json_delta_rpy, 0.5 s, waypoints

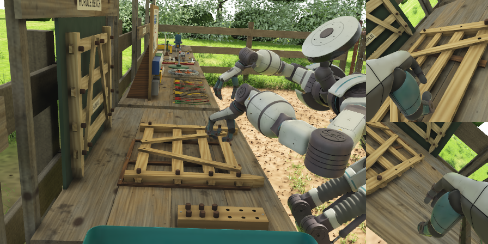R 528 -424 159, -1 0 -100, 98 17 -1, 52, tips 21 22 153, 30 94 155, 5 94 155. L 626 101 77, 3 -2 -100, -83 55 -3, 12, tips 24 -36 133, 26 -81 135, 8 -55 93. Base. Camera 834 1540 588, -3 -96 -29, -100 2 5

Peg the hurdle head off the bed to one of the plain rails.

{"right": {"position": {"x": 0.1, "y": 0.0, "z": 0.1}, "rotation": {"roll": -0.1, "pitch": 0.1, "yaw": 0.0}, "thumb": {"thumb_x": -0.1, "thumb_y": 0.1, "thumb_z": 0.0}, "index": {"index_x": 0.0, "index_y": 0.1, "index_z": 0.0}, "middle": {"middle_x": 0.0, "middle_y": -0.1, "middle_z": -0.1}}, "left": {"position": {"x": 26.7, "y": 202.0, "z": -1.2}, "rotation": {"roll": 0.1, "pitch": 0.1, "yaw": 0.1}, "grip": 0.09, "thumb": {"thumb_x": 0.0, "thumb_y": -0.1, "thumb_z": 0.0}, "index": {"index_x": -0.2, "index_y": 0.4, "index_z": -0.1}, "middle": {"middle_x": 0.4, "middle_y": 0.3, "middle_z": -0.3}}, "base": {"forward": 0.1, "left": 0.0, "turn_left": 0.0}}
